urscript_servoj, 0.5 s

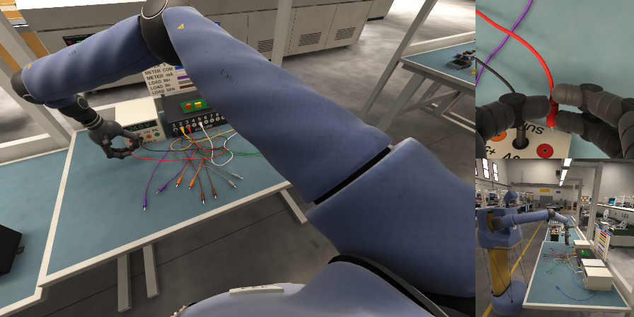R joints 104 -20 -116 63 -81 17 67, 788 288 66, 12 -23 -97, -22 94 -25, 2, tips 0 -16 160, 15 6 161, -15 12 161. Torso joints 677. Base. Head -15 48. Camera 134 -20 641, 64 -17 -75, -26 -97 0
servoj([1.8095, -0.3495, -2.0283, 1.0934, -1.4063, 0.2888, 1.1637])
rq_move(252)
set_thumb([0.000, -0.016, 0.160])
set_index([0.015, 0.006, 0.161])
set_middle([-0.015, 0.012, 0.161])
set_torso([0.677])
set_base([0.000, 0.000, 0.0000])
set_head([-0.2602, 0.8369])

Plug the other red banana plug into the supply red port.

servoj([1.7660, -0.3805, -2.0438, 0.9814, -1.4443, 0.2849, 1.1417])
rq_move(255)
set_thumb([0.000, 0.004, 0.147])
set_index([0.015, -0.009, 0.151])
set_middle([-0.015, -0.005, 0.151])
set_base([0.000, 0.000, 0.0002])
